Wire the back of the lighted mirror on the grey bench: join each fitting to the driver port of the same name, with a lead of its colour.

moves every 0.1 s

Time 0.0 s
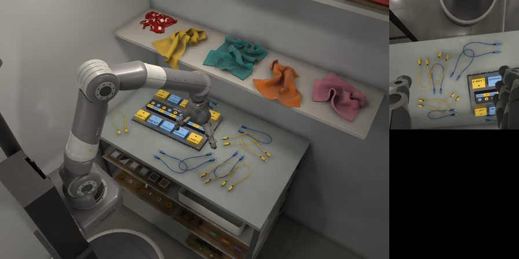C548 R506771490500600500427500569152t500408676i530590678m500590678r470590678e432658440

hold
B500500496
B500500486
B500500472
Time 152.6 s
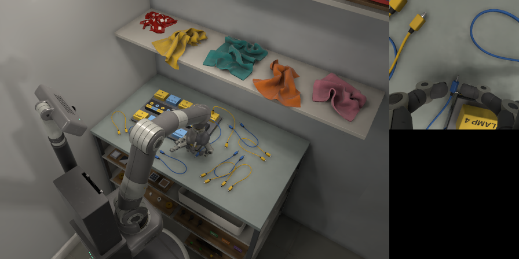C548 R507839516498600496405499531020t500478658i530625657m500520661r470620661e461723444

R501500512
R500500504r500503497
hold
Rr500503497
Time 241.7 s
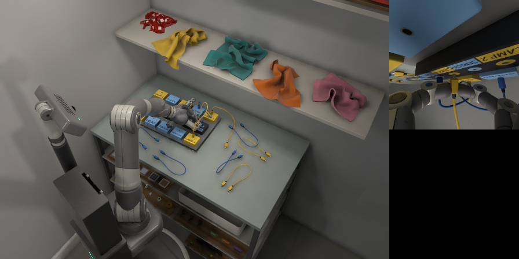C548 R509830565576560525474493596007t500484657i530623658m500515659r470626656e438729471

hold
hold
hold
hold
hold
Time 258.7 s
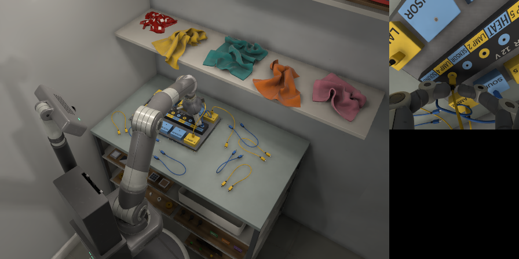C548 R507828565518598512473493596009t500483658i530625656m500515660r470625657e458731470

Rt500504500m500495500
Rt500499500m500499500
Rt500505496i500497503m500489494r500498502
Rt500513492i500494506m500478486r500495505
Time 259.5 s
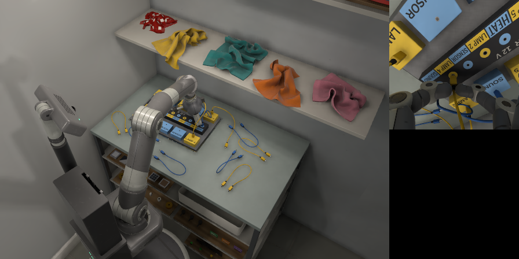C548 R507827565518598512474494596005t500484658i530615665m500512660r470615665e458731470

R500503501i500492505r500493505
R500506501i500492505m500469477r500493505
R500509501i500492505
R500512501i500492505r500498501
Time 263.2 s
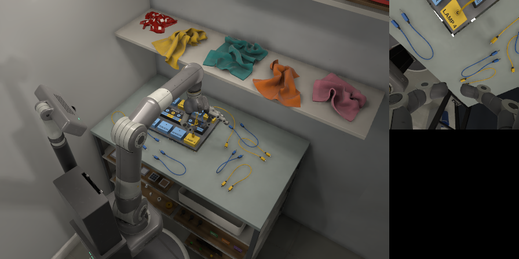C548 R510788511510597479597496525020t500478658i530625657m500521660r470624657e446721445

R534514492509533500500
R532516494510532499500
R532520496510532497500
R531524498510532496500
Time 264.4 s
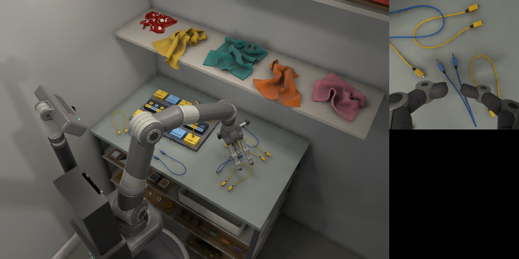C548 R553825511523597502530495405020t500478658i530625657m500521660r470624657e460726457

R518528505503518494500
R510519503501510496500
R503509502500504497500
R500503501
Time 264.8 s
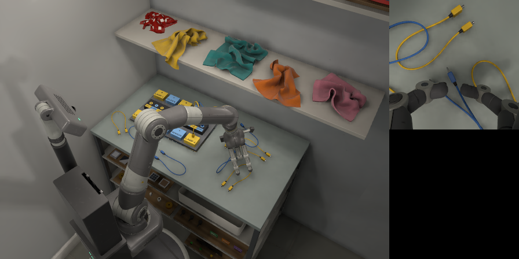C548 R559834512529596499510496401020t500478658i530625657m500521660r470624657e462729463

R500500500
R500500500500500500500
hold
R502504501
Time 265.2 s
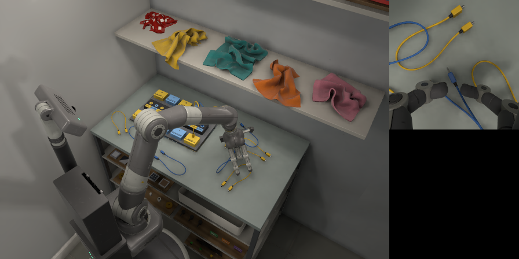C548 R559834512529596499510496401020t500478658i530625657m500521660r470624657e462729463

R506510501500499500500
R507515501500498500500
R506518501
R503517500501499500500
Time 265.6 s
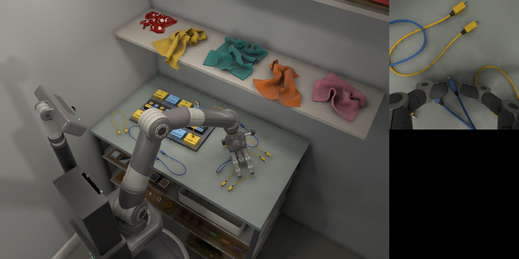C548 R562841512529596500512496401020t500478658i530625657m500521660r470624657e465732466

R501514500
R500507500
R500503500
hold
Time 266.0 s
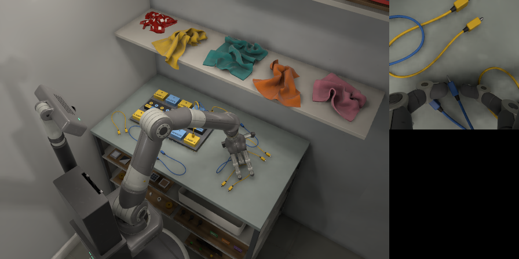C548 R562844512529596501512497401020t500478658i530625657m500521660r470624657e466732467

hold
hold
R500502500t500503500m500496500
R500503500t500505500m500495500
Rm500495500
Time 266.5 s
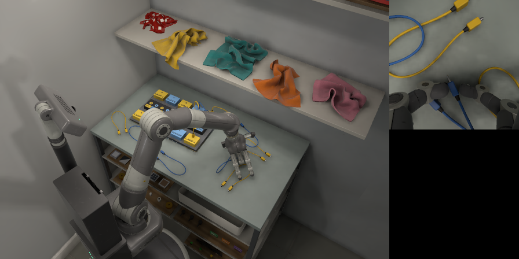C548 R562844513529596501512497401015t500480657i530625657m500518660r470625656e466732467

Rm500495500
Rt500503501m500495500
Rt500500499i500499501m500496498r500499501
Rt500505496i500494505m500489493r500496503
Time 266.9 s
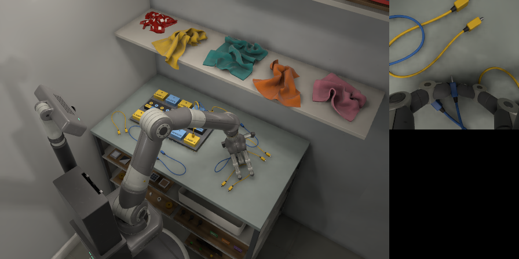C548 R562844513529596501513497401009t500482658i530625657m500514660r470625656e466732467

Rt500510493i500493506m500482488r500494505
Rt500512493i500492506m500482488r500493506
Rt500513494i500492506m500482490r500492506
Ri500492506
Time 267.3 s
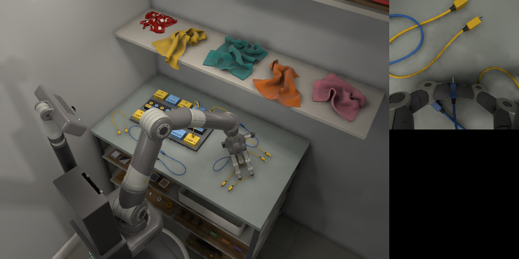C548 R562844512529596500512496401005t500483656i530616664m500512658r470623658e467733467

Ri500492505m500481490r500492506
Ri500492505
Ri500509493m500480489r500504496
R500502501i500512491r500506495
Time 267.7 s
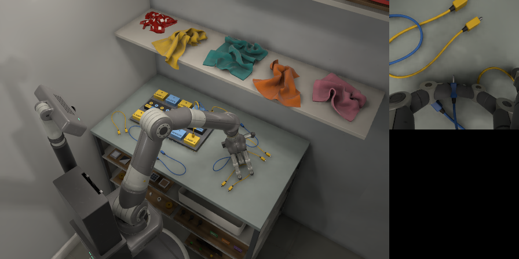C548 R562844512529596500512496401005t500484656i530609668m500512659r470622658e467733467

Ri500512491
Ri500508493
Rr500499500
Ri500504497
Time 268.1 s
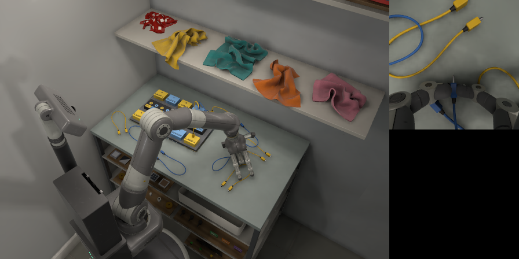C548 R562844512529596501512497401005t500484656i530622658m500512659r470627654e467733467

Ri500501499r500499501
hold
hold
Ri500501500
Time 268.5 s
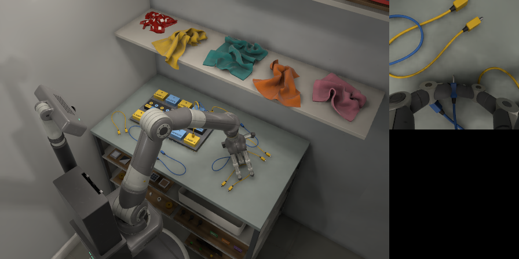C548 R562844512529596501512497401005t500484656i530623657m500512659r470626655e467733467

hold
Ri500501499
Ri500501499
R500501501
R500498501
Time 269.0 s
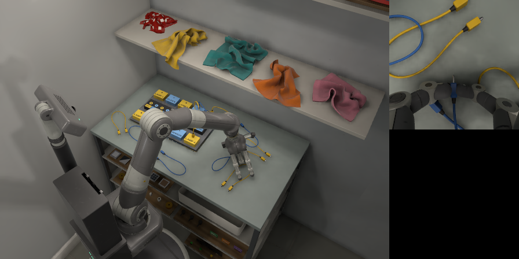C548 R562844512529596501512497401005t500484656i530626656m500512659r470626655e467733467

R500494500
R498487498500498500500
R494482496500496500500
R484480491499490501500
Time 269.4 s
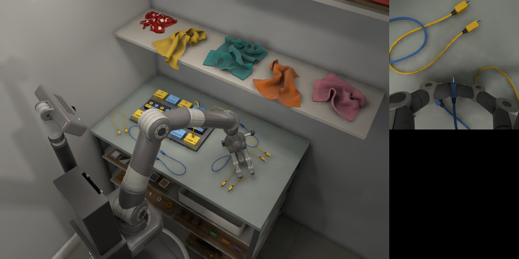C548 R561839512529596502515497401005t500484657i530626655m500512659r470626655e464730464

R474480485499483502500
R466480479499477503500
R461480476498474503500
R459480475497472503500
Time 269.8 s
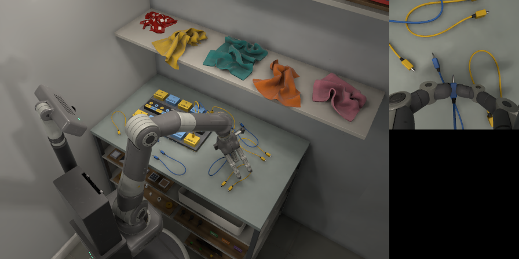C548 R547831504525596509547496412005t500484657i530626655m500512659r470626655e454723448

R458480476497472503500
R458479480496472504500
R458477486495471504500
R459474496493471505500
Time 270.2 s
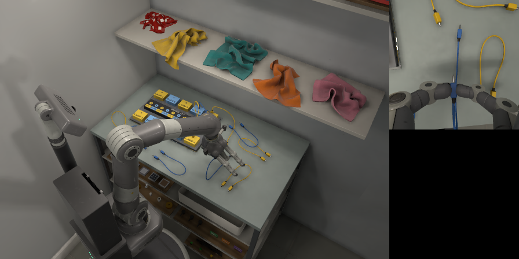C548 R528821495517598513580494440005t500484657i530626655m500512659r470626655e442719431

R459471504491471505500
R459469510490471504500
R459468512489471504500
R459468512488472503500
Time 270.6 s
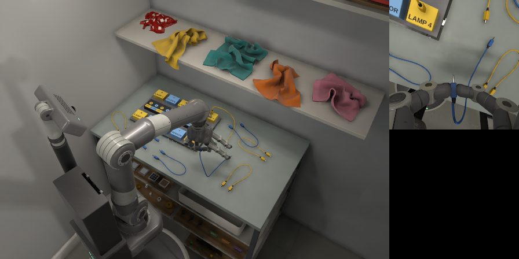C548 R509808498508600504598493482005t500484657i530626655m500512659r470626655e437718426

R459468513488472501500
R458468512488471499500
R459469513488471498500
R463475516488472497500
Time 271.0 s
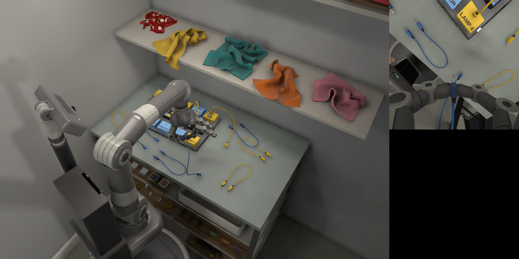C548 R493795503510599492597492521005t500484657i530626655m500512659r470626655e435718425

R469485521487472495500
R479502528486473492500
R488517534485473489500
R494528539485474486500
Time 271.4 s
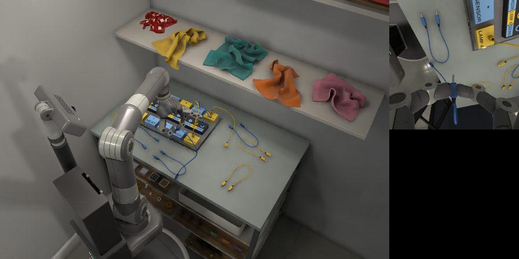C548 R482793515529593478575492566005t500484657i530626655m500512659r470626655e437719435

R498533541487474484500
R499534541489474482500
R499535540491474481500
R499535541494474480500
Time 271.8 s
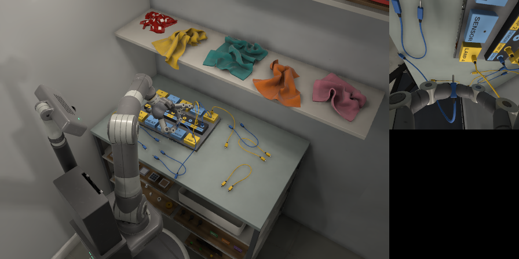C548 R483806530557579478546492588005t500484657i530626655m500512659r470626655e439722454

R500535540496474479500e491511533
R500534534498477482500
R501533527500482486500
R504526517501488491500
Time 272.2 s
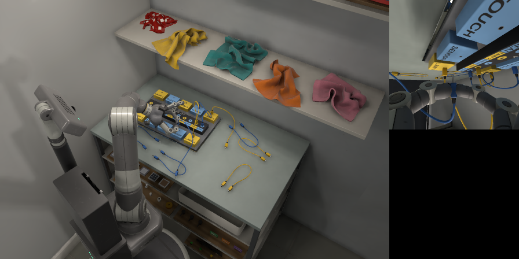C548 R484822548582557500507491599005t500484657i530626655m500512659r470626655e437727468

R503518509501493495500
R502509503
hold
hold
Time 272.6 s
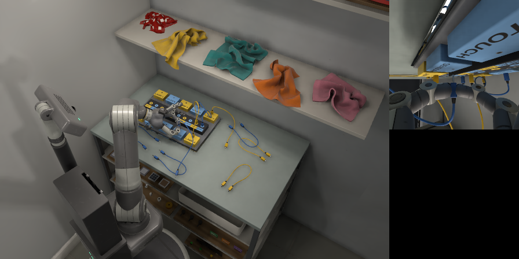C548 R484827551585553505500490599005t500484657i530626655m500512659r470626655e436729471

R501500499
hold
hold
hold
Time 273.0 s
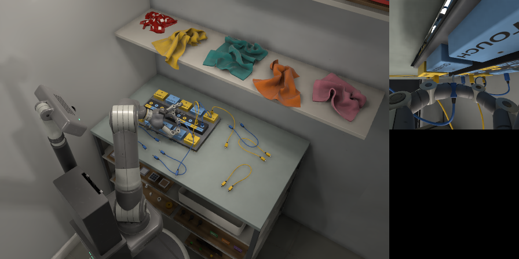C548 R485827551585553505500490599005t500484657i530626655m500512659r470626655e436729471

R501504501500500499500
R502508501
R501506501499500499500
hold
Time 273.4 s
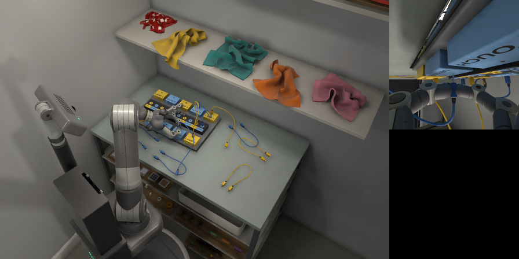C548 R485829551585552505500491600005t500484657i530626655m500512659r470626655e436730473

hold
hold
hold
R500501500501500501500
R501502500501500502500
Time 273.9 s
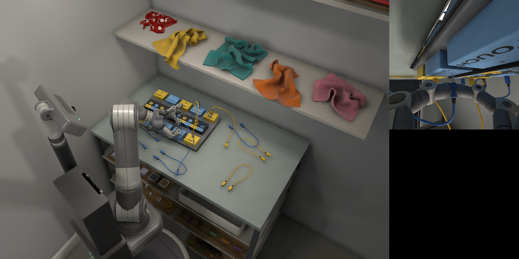C548 R485830551585552505500490599005t500484657i530626655m500512659r470626655e436730473

R501503500
R500503500
R500503500
R501503500
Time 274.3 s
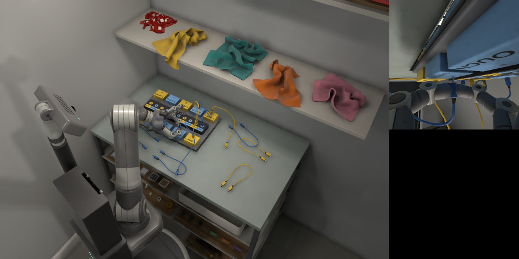C548 R485831551585553505501490599005t500484657i530626655m500512659r470626655e437730473

R500503500
R500503500
hold
R501502500
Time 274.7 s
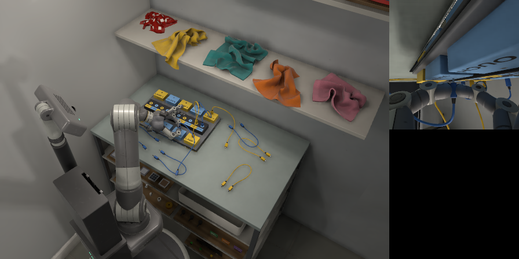C548 R485831551584553505501490599005t500484657i530626655m500512659r470626655e437730473

hold
hold
R500500500t500509495m500485492
Rt500503499m500494498
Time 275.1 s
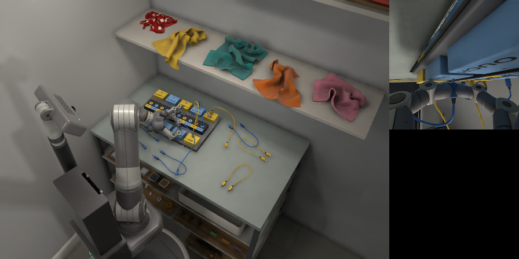C548 R485832551584553505500489599005t500484657i530626655m500512659r470626655e437730473

Rt500499500m500501500
R501499500500500502500t500498500m500502500
R501498500499499509500t500497499m500502499
R501496500498498518500
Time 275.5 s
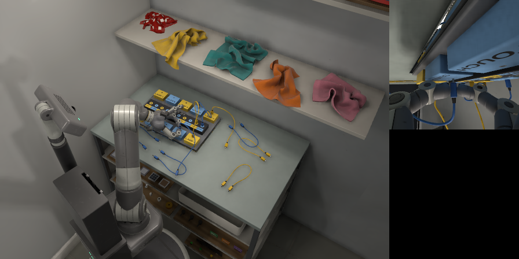C548 R485831551581558505501490599010t500482657i530626655m500515660r470626655e438729471

R501493499498498525500
R502492500499498529500t500499500
R501492501499497531500t500500501m500502500
R501492501499497531500r500499501
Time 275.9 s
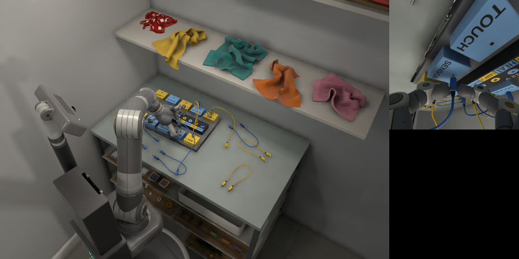C548 R485830551556582506501492600011t500480656i530626655m500515659r470626655e444724459

R502492501499498528500i500499501m500502501
R501494501499499523500r500499502
R500497501500499513500i500499501
Ri500499501
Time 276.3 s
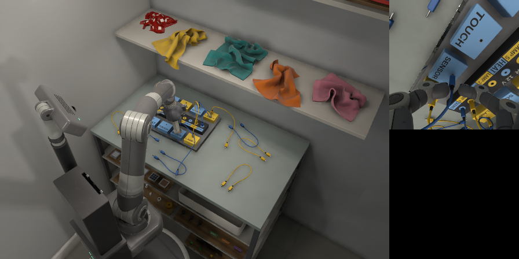C548 R485827552522597507500493600014t500480657i530625656m500517660r470626656e449724457

R500499500500500501500
hold
hold
R500501499t500504500m500496500
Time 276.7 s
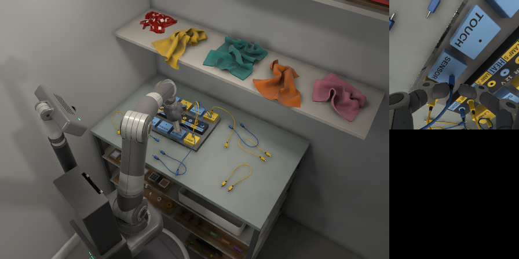C548 R485827552521598507500493600014t500480657i530625657m500517660r470625657e449724457

R500502498t500505500m500495500
hold
Rt500504500m500495500
Rt500500501m500495500
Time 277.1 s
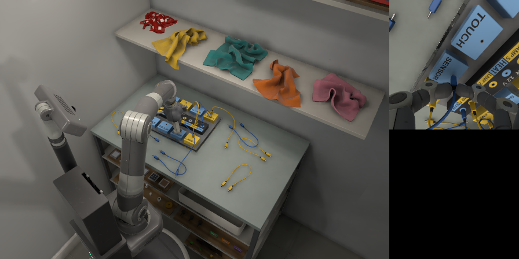C548 R485827551521598507500493600005t500484658i530625657m500513660r470625657e449724457

Rt500502498i500499501m500495497r500499501
Rt500510494i500495504m500483490r500496504
R499501501t500518489i500493506m500474481r500492506
R499503501t500520487i500493506m500471478r500492507
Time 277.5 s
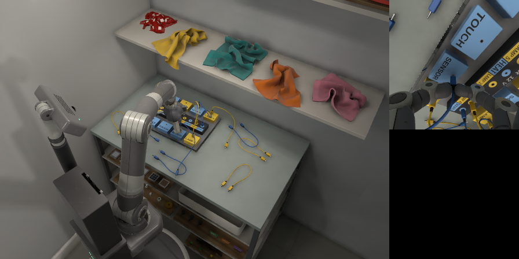C548 R485827551521598507500493600004t500484658i530622659m500511660r470623659e449724457

R500506501i500492506r500492506
R500509501i500492506m500470478r500492506
R500510501i500492506r500492506
R501512501i500492505r500492505
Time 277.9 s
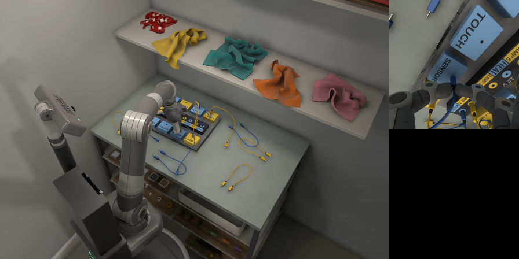C548 R485829552521597507500493600004t500485658i530612667m500512660r470612668e450724458

R501513500i500492505r500493505
R501515500
R502517501i500493504r500496502
R502516501r500502499
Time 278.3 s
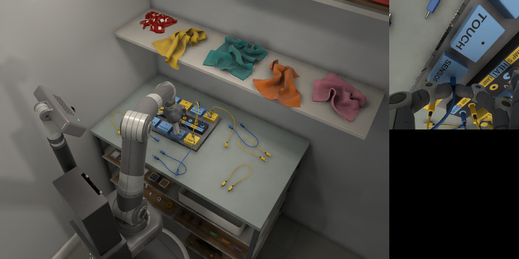C548 R484830552522597508500492600004t500484657i530604672m500512659r470605672e450724458

hold
Ri500497501r500499500
Rr500499500
Ri500498501r500499501
R502514500t500520489i500498501m500470480r500499501
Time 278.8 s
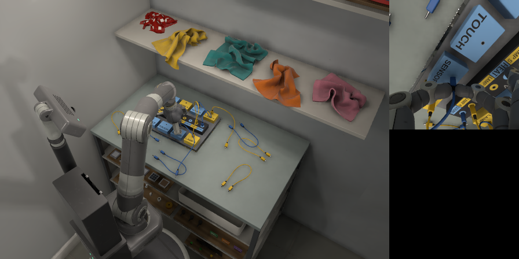C548 R484830552521597508500492600004t500484657i530598675m500512659r470606671e450725458

R501508500t500514492i500505497m500478486r500503498
R500501500t500503498i500516490m500495496r500507495
R496498500500500498500t500495501i500522486m500507500r500518487
R491494500500500495500t500493501i500516489m500510501r500516488
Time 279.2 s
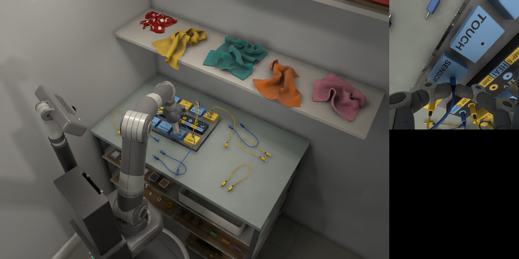C548 R484829552522597507500493600005t500484657i530611667m500512658r470613667e449724457

R484487499500499494500t500493501i500513490m500511502r500509492
R480482496500497495500t500496500i500508493m500505501r500505495
R479475491499492501500t500499500
R482471484497486509500m500499500
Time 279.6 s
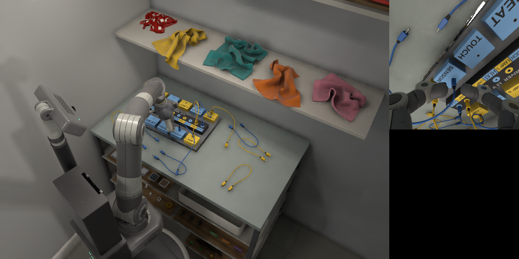C548 R475820549524597508491494599020t500478657i530624657m500521660r470624657e444722452

R490477478496482515500
R495485474495480518500
R499491471494478518500
R504496467493476516500
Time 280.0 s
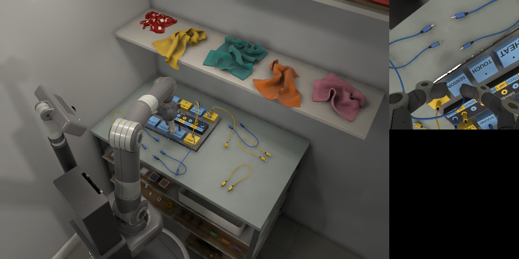C548 R472814537498600505461495592019t500478658i530625657m500520660r470624657e443720443

R508501462493474515500
R512507456492472513500
R516512450492470511500
R517518447491470509500
